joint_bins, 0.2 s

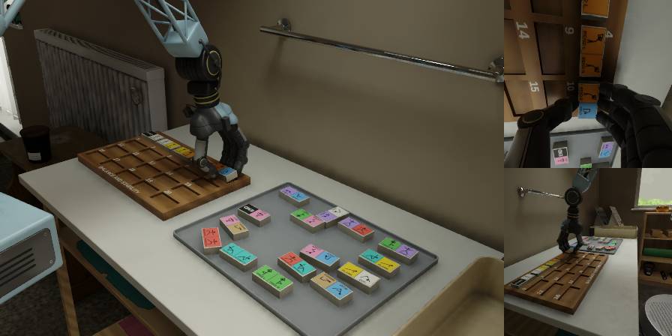R joints -18 49 -14 99 6 25 18, 780 57 811, 15 -11 -98, 95 -25 17, 31, tips 0 -28 176, 30 27 178, 0 27 178, -30 26 178. Torso joints 504. Camera -145 -607 1365, 76 47 -44, 53 -85 1

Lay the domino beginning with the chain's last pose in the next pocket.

142 130 139 119 132 143 119 27 128 128 128 128 128 128 128 128 128 128 128 128 128
